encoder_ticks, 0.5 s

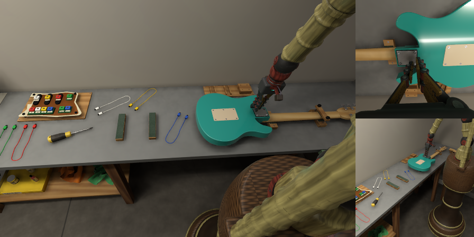R joints 12 17 44 96 5 18 -18, 533 -101 119, 10 0 -99, -2 100 0, 8. Torso joints 392. Base. Camera -89 362 832, 62 -7 -78, -7 -100 3
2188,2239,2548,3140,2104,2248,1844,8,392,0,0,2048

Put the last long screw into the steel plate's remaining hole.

2182,2270,2541,3123,2077,2261,1941,0,392,0,0,2048
